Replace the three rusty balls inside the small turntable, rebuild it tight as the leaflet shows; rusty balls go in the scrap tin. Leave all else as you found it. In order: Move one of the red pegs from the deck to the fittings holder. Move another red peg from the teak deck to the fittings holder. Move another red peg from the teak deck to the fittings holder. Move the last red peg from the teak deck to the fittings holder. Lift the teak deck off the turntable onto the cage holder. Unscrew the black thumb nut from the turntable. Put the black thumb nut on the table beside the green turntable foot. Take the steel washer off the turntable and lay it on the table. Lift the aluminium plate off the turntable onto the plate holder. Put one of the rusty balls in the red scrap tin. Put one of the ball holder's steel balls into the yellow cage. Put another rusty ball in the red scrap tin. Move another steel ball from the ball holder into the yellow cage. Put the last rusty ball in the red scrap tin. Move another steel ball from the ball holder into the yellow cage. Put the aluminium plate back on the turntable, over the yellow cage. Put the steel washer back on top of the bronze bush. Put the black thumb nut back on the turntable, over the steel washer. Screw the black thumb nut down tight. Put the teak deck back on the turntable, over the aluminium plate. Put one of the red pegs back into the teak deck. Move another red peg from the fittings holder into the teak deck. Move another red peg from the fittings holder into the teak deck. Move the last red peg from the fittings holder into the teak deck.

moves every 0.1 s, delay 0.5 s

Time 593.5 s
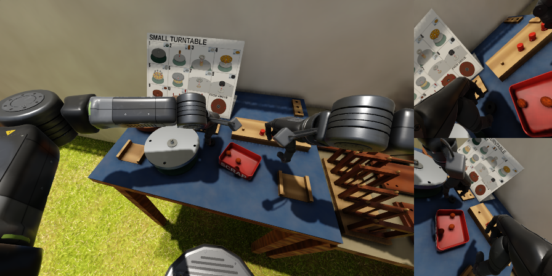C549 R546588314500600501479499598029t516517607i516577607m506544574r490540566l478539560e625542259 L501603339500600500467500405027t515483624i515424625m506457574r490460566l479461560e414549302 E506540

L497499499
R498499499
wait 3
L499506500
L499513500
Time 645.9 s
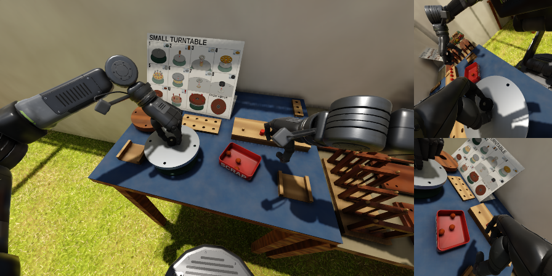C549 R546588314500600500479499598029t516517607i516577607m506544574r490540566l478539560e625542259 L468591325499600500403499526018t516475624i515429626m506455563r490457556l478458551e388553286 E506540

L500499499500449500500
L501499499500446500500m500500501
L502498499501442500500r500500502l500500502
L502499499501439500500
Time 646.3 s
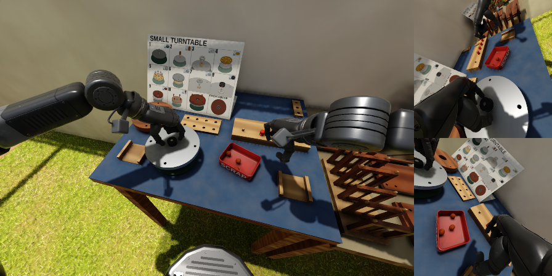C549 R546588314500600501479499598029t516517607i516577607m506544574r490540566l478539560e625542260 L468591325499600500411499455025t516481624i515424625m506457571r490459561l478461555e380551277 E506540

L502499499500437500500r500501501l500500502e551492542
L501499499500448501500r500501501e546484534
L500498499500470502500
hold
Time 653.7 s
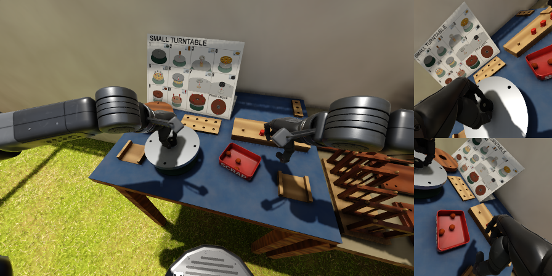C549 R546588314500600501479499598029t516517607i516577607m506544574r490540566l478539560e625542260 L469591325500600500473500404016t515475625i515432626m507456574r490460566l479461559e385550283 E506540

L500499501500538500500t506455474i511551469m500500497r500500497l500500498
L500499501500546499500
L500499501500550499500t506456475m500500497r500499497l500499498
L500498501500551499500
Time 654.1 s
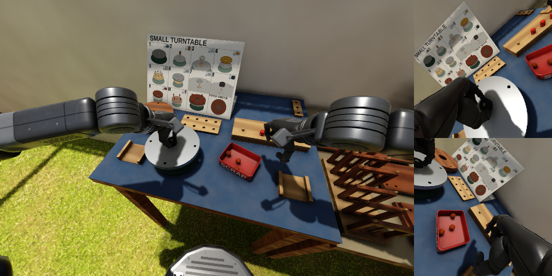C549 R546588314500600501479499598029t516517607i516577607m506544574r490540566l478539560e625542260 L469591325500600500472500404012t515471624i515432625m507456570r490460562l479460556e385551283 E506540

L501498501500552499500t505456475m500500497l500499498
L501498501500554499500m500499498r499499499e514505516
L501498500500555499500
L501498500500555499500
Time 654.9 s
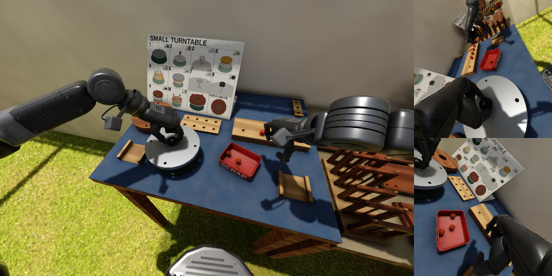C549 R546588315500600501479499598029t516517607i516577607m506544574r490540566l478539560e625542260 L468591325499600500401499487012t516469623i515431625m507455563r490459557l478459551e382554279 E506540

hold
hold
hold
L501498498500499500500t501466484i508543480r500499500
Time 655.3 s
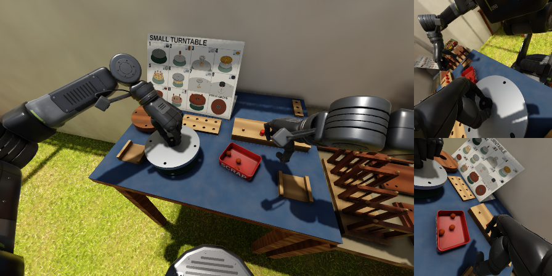C549 R546588314500600501479499598029t516517607i516577607m506544574r490540566l478539560e625542259 L468591325500600500416500554012t516469623i515430625m507455563r490458556l478458551e393556289 E506540

L501498498500496500500t500488496i502516496
L501498498500489500500t500501500i500499500r500501500
L500498498500479500500i500498500r500501500
L499499499500463500500t501500500i500497500e474496480
L499499499500448500500t501500499i500497500
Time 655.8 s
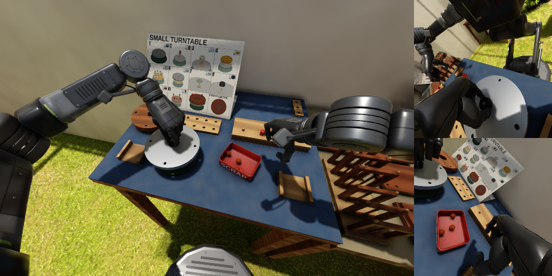C549 R546588314500600501479499598029t516517607i516577607m506544574r490540566l478539560e625542259 L468591325500600500424500565012t517469623i514431625m507455563r490458556l478458551e397556293 E506540

L500499499500441500500t501505500i500494500m500501502r500500501l500501501
L500498498500441499500t500508500m500501505r500502503l500500503
L501498499501444499500t499507501i500498500m500502507r500501506l500501504
L501498499501446500500t499503500i501501500m500501507r500501504
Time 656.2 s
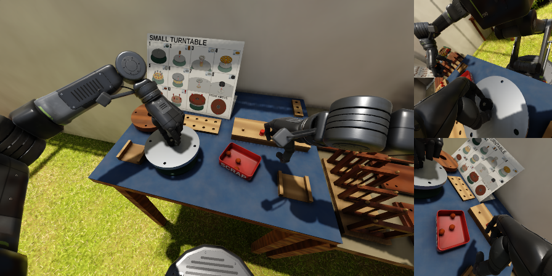C549 R546588314500600501479499598029t516517607i516577607m506544574r490540566l478539560e625542259 L469591325500600500416500555016t516473624i514430625m507455563r490458556l478458551e394556291 E506540

L501498499501455499500t499500500i501503500m499500506r500500503l501503504e493490492
L501498499500473499500t499499500r500500502l501502503
L500499499500489499500r500500502l501501503
Lm500500501r500500502
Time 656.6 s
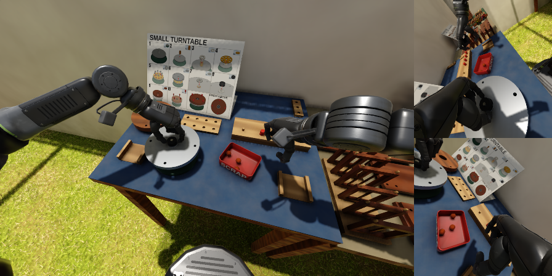C549 R546588314500600501479499598029t516517607i516577607m506544574r490540566l478539560e625542259 L469591325499600499401499488023t517478624i514424625m507456565r490459558l478459552e383554280 E506540

Lr500500502l500500502
Lr500500502l500500501
Lt500496500i500504500
hold
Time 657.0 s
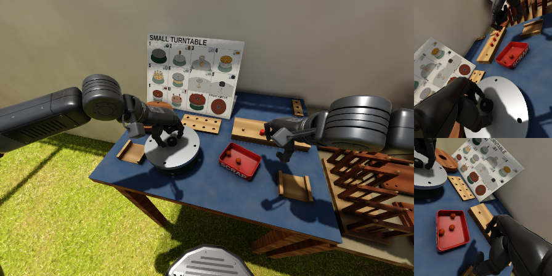C549 R546588314500600501479499598029t516517607i516577607m506544574r490540566l478539560e625542260 L469591325500600500424500435024t515480624i515426625m506457573r490460563l479461557e379550276 E506540

Lt500496500
Lt500497500i500504500
Lt500497500
Lt500497500i500504500
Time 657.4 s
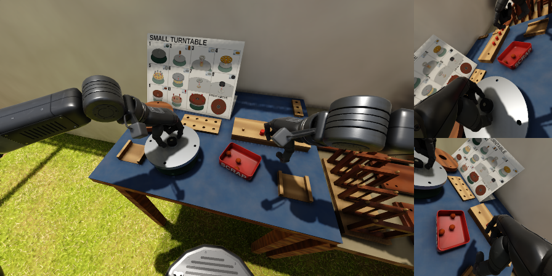C549 R546588314500600501479499598029t516517607i516577607m506544574r490540566l478539560e625542259 L469591325500600500425500434024t515480624i515426625m506457574r490460566l479461560e379550276 E506540

Lt501487497i501513497m500500499r500500499l500500499
Lt503468488i504532487m500500497r500500497l500500498
Lt506453475i508545474l501500497
L501498499500501500500t507453474i506545472m500500497r500500497
L501498499500509500500t508453474i503545472m500500497r500500497l501499497
L500498500501520500500m500500497r500500497
L500498501501527500500m500500497r500500497l500499498
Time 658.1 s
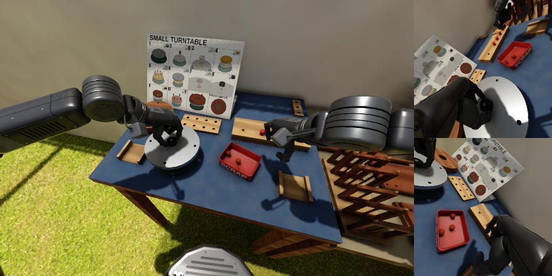C549 R546588314500600501479499598029t516517607i516577607m506544574r490540566l478539560e625542260 L469591325500600500425500434015t515474624i516431625m506457574r490460566l479461559e379550276 E506540

L501498501500530500500m500500497r500500497l500500498
L501498501500530500500
L502498500500530500500t503456475m500500497r500499498l500499498
L502498499500522499500
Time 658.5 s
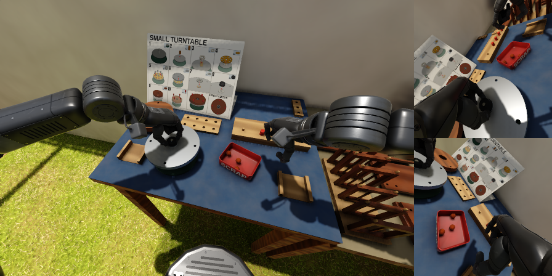C549 R546588314500600501479499598029t516517607i516577607m506544574r490540566l478539560e625542260 L469591325500600500423500436012t513471623i517432624m506457570r490460562l479461556e379551276 E506540

hold
Lt498457476m500499499r499499499l500499499
hold
hold
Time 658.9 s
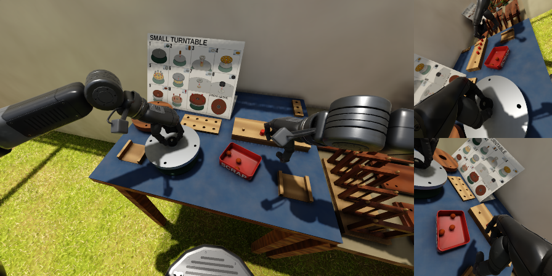C549 R546588314500600501479499598029t516517607i516577607m506544574r490540566l478539560e625542260 L468591325499600500405499468011t521470623i515432624m506457566r490460558l479460553e381552278 E506540

L502498498500508500500t497457476i510548472m500499499r500499499
L502498498500515500500
L503498498500520500500e510500511
L503498499500520500500t497458476i510549471r500499500
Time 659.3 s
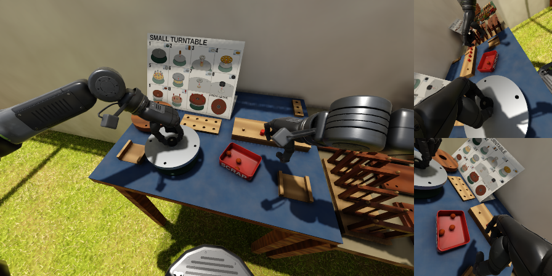C549 R546588314500600501479499598029t516517607i516577607m506544574r490540566l478539560e625542259 L468591325500600500401500486011t522469623i515431624m506456564r490459557l478459552e382553280 E506540

L503498498500514500500
L502498498t496458476
hold
hold
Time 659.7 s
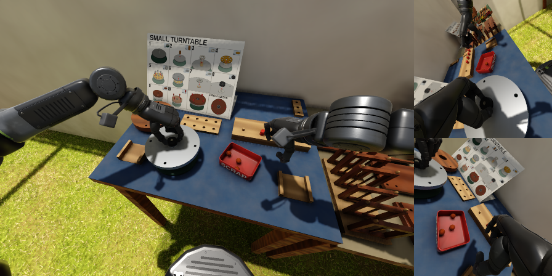C549 R546588314500600501479499598029t516517607i516577607m506544574r490540566l478539560e625542259 L468591325500600500400500494011t522469623i515431624m506455563r490458556l478458551e383554281 E506540

L502498498500508500500t495458476
L502498498500516500500
L502498498500521500500
L502498498500520500500t494458476i509550470
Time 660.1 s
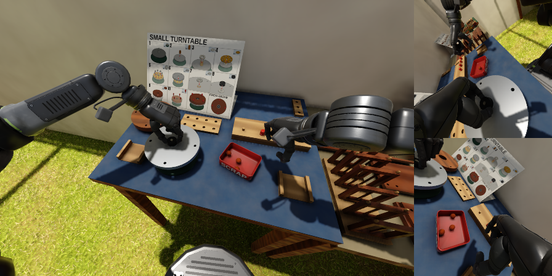C549 R546588314500600501479499598029t516517607i516577607m506544574r490540566l478539560e625542259 L468591325500600500401500511011t522469623i515431624m506455563r490457556l478458551e386554283 E506540

L502498498500514500500
hold
hold
Lt493458477
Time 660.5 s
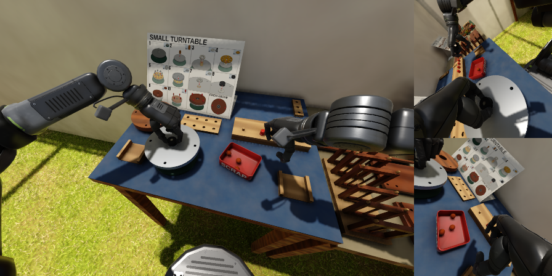C549 R546588314500600501479499598029t516517607i516577607m506544574r490540566l478539560e625542259 L468591325500600500402500519011t521469623i515431624m506455563r490457556l478458551e387554285 E506540

hold
Lt496477492i505529490
Lt501500500i500501500
Lt500501500i500499500
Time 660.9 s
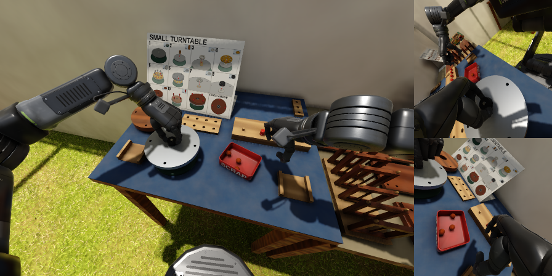C549 R546588314500600501479499598029t516517607i516577607m506544574r490540566l478539560e625542259 L468591325500600500407500536011t521469623i515431624m506455563r490457556l478458551e390555287 E506540

Lt499500499i500497500
Lt498500499i500497500
Lt498501499i500497500
Lt496511500i500492500m500501504r500501502l500502502
Lt494513501i500494501m500502507r500502506l501503503
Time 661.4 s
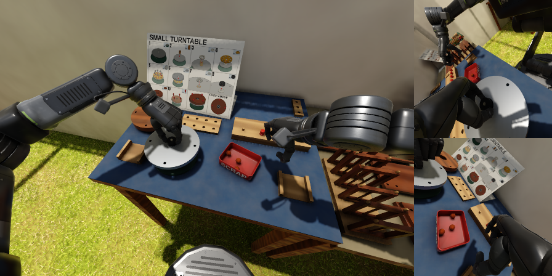C549 R546588314500600501479499598029t516517607i516577607m506544574r490540566l478539560e625542259 L469591325500600500407500537014t523472624i515431625m506455563r490457556l478458551e390555288 E506540

Lt495510501m500502507r500501505l501502505
Lt497503501i501501501m500500506l500501504
Lt499499500m500499505r500500502l500500503
Lr500500502
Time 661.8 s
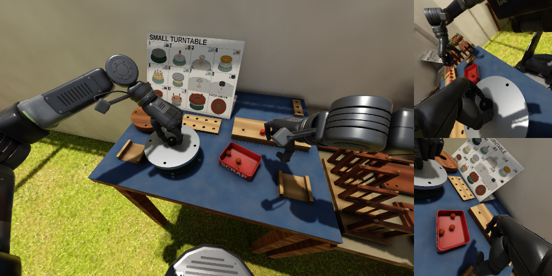C549 R546588314500600501479499598029t516517607i516577607m506544574r490540566l478539560e625542259 L469591325500600500407500537018t521474623i514427625m506455563r490457556l478458551e391555288 E506540

L499495499m500500502r500500502l501500502
L498490500500499500500r500500502
L498484500l500500502
L499480500500499500500r500501501
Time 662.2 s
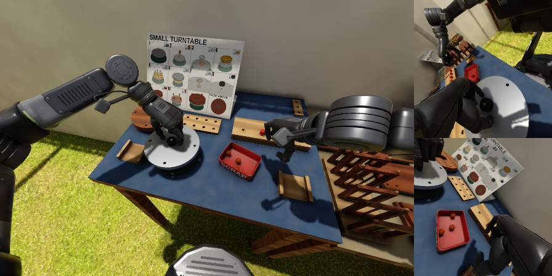C549 R546588314500600501479499598029t516517607i516577607m506544574r490540566l478539560e625542259 L469591325500600500407500537031t516485624i515422626m506457571r490458562l478461556e391555288 E506540

L500482499r500501501
L500489499r500501501
L500496499
hold
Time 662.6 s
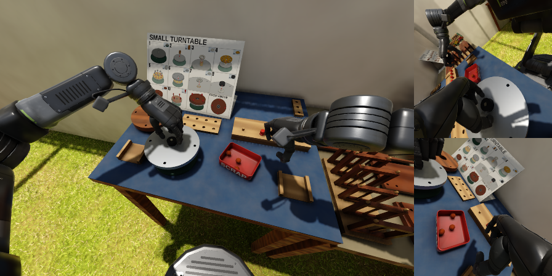C549 R546588314500600501479499598029t516517607i516577607m506544574r490540566l478539560e625542259 L468589325500600500407500537029t516484624i515423626m506456574r490459564l479461559e390554288 E506540

hold
hold
L500500499500490500500t500498500i500504499e493496494
L500502499500479500500t500490499i501512498m500500498r500500499l501499499
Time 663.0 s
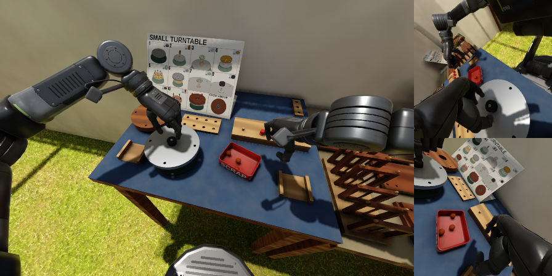C549 R546588314500600501479499598029t516517607i516577607m506544574r490540566l478539560e625542259 L468584325500600500407500536029t516484624i515423626m506456574r490460566l478461560e391552288 E506540

L500504498501469500500t500498500i500503499m500500501r500500501l501500500
L501506497501465500500t499501501i499497501m500500501r500500501
L501506498500467500500i499494501m500500501
L501506499500472499500
L500510499500483499500
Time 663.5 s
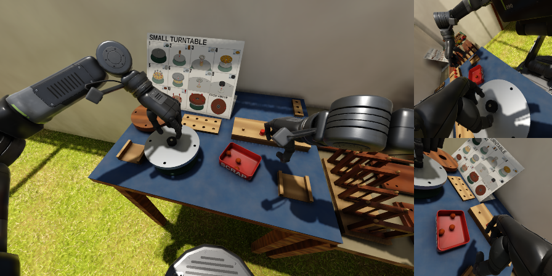C549 R546588314500600501479499598029t516517607i516577607m506544574r490540566l478539560e625542259 L468584325500600500405500530027t516483624i515425625m506456574r490460566l478461560e390552288 E506540

L500514499
L500511499500498500500
hold
hold
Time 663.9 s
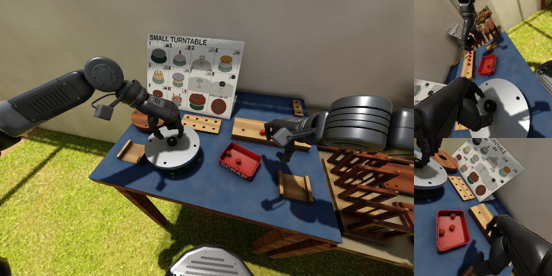C549 R546588314500600501479499598029t516517607i516577607m506544574r490540566l478539560e625542259 L469586325499600500401499488026t515482625i515425626m506457574r490460566l479461560e384551281 E506540

hold
Lt500493500i500505500
L500499499
Lt500493500i500505500e500496500
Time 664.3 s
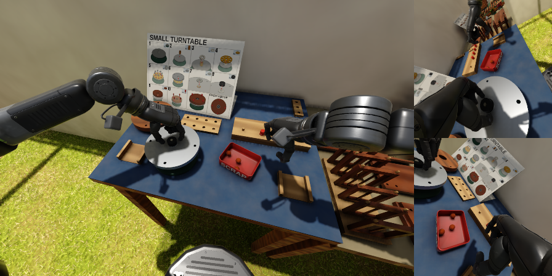C549 R546588314500600500479499598029t516517607i516577607m506544574r490540566l478539560e625542259 L469591325500600500403500477026t515482625i515425625m506457574r490460566l479461560e381552279 E506540

Lt500494500i500505500
Lt500498500i500505500
Lt500500499i500503500
Lt502479493i503519494m500500499r500500498l500500499
Lt504460483i506537483m500500497r500500497l500500497
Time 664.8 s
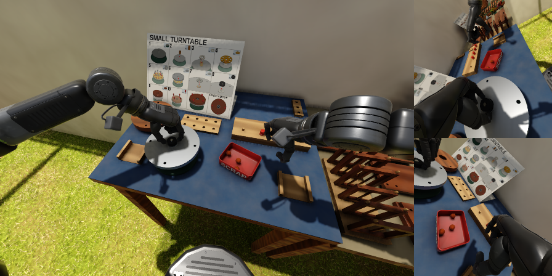C549 R546588314500600501479499598029t516517607i516577607m506544574r490540566l478539560e625542259 L469591325500600500403500477018t515476625i515429626m506457574r490460566l479461560e381553279 E506540

Lt507449471i509547471m500500497r500500497
Lm500500497r500500497l501500497
L501499498500503500500t507453474i508545474m500500497r500500497l501499497
L502498498500509500500i509546474m500500497r500500497
L502498499500514500500t508454473i509549471m500500497r500500497l500500498
L502498499500517500500i510549471m500500497r500500497l500500498
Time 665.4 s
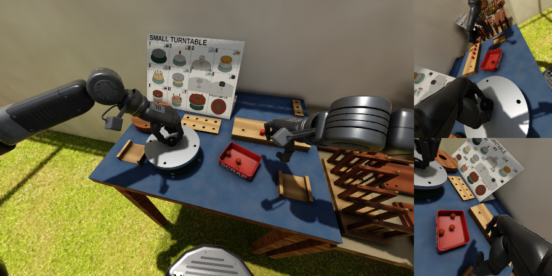C549 R546588314500600501479499598029t516517607i516577607m506544574r490540566l478539560e625542259 L469591325500600500403500477013t515473624i516433625m506457573r490460565l479461559e381552279 E506540

L502498498500518500500m500500497l500500498
L503498497500519500500
L503498497500519500500t504455475m500499497r499499498l500499499
L503498496500519500500
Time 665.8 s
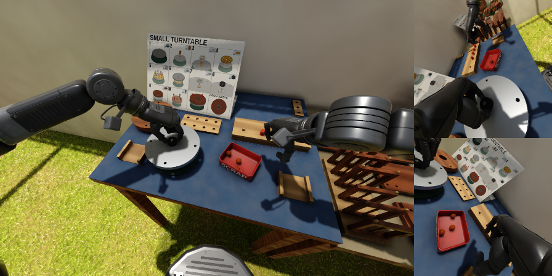C549 R546588314500600501479499598029t516517607i516577607m506544574r490540566l478539560e625542259 L468591325500600500402500478011t514470623i515431625m506457569r490460561l479461555e382552279 E506540

R501499498500500500500 L503498496500516500500
Lt499457475i511551470m500499499r500498499l500499499
hold
Lt496457475
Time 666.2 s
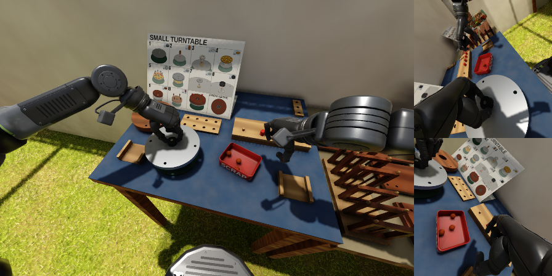C549 R546588314500600500479499598029t516517607i516577607m506544574r490540566l478539560e625542259 L468591325500600500400500502010t519469623i514430625m506457565r491460558l479460553e384553281 E506540

hold
L503498494499503500500t495457475r500499500
L503498494499508500500
L503498494499513500500
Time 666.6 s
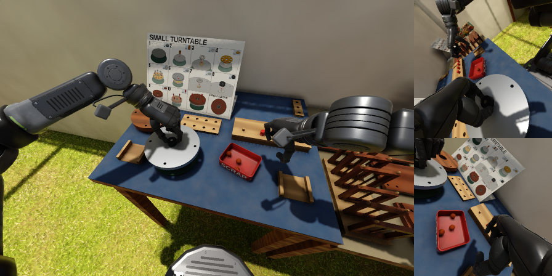C549 R546588314500600500479500598029t516517607i516577607m506544574r490540566l478539560e625542259 L468591326500600501402500520010t523468623i514430625m506455563r490459557l478459552e387554284 E506540

L503498494499517500500t494457476i510552469
L503498497500517500500e511498510
L503498498500517500500
L503498498500516500500
L503498498500511500500t494457475
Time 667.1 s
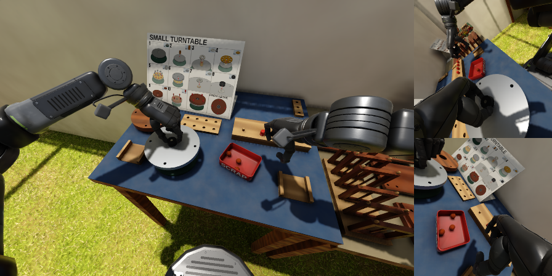C549 R546588314500600500479500598029t516517607i516577607m506544574r490540566l478539560e625542259 L468591326500600501402500522010t523468623i514430625m506455563r490457556l478459551e388554284 E506540

L503498497500506500500
L502498497
hold
Lt492457475i510552468
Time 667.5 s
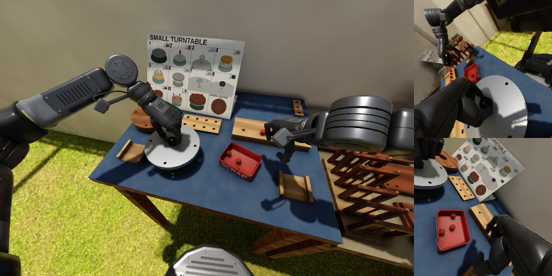C549 R546588314500600500479500598029t516517607i516577607m506544574r490540566l478539560e625542259 L468591325500600500408500540011t521468623i514430624m506455563r490457556l478459551e391554288 E506540

Lt496477491i506530490
Lt501500500i500500501
Lt500501500i498499500
R500499500 Lt500500499i495496499
Lt499500499i498497499
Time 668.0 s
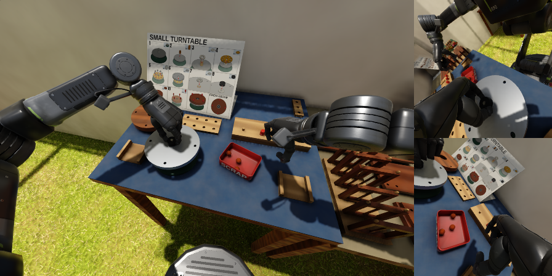C549 R546588314500600500479500598029t516517607i516577607m506544574r490540566l478539560e625542259 L468591325500600500412500547011t522468623i514430624m506455563r490457556l478459551e393554289 E506540

Lt499501500i499497500
Lt496511500i499491501m500501504r500502503l500500502
Lt493515500i500493501m500502507r500503504l500501503
Lt493512500m500502507r500502506l501502506
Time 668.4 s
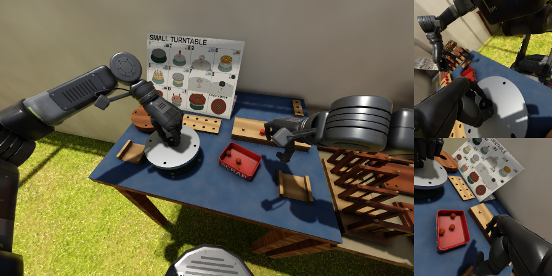C549 R546588314500600500479499598029t516517607i516577607m506544574r490540566l478539560e625542259 L468591325500600500413500548014t523471624i517430625m506455563r490457556l478459551e393554290 E506540

Lt496504500i501501500m500500506r500500504
Lt498499501i500503500m500500505r500500503l500500503
Lr500500502l500500502
L499496499r500500502l500500502
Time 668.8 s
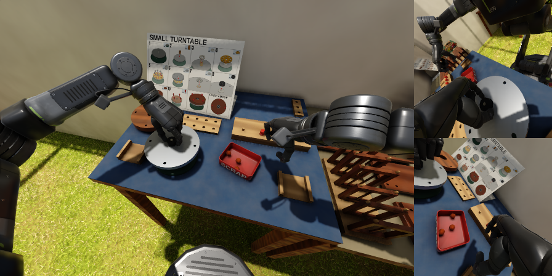C549 R546588314500600500479500598029t516517607i516577607m506544574r490540566l478539560e625542259 L469591325500600500413500549020t522475624i514424625m506455563r490458557l478459551e393554290 E506540

L498491500500499500500t500499500r500500502
L498484501500498500500r500500502
L499479500
L499481499
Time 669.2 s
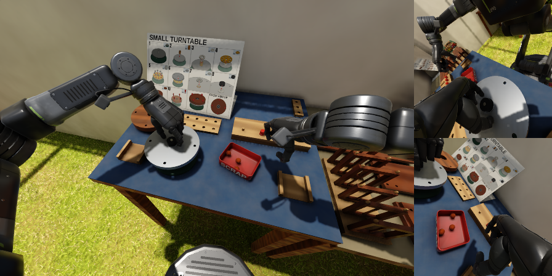C549 R546588314500600500479500598029t516517607i516577607m506544574r490540566l478539560e625542259 L469591325500600500413500549031t515485624i515421625m506457572r490459563l479460557e393554290 E506540

L500488499
hold
hold
hold
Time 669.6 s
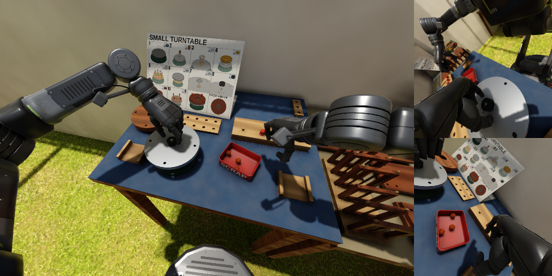C549 R546588314500600500479500598029t516517607i516577607m506544574r490540566l478539560e625542259 L468588325500600500412500548029t515484625i515423625m506457574r490460565l478460559e393553290 E506540

hold
R489499506501499500500t499494506i499506506 L492500507500493500500t500505500i501495500
R477500514502497501500t499490513i499511515 L484502516499485499500t500511500i501489500
R461501524504495501500t501490515i499510515 L473504527497475499500t500511500i500489500
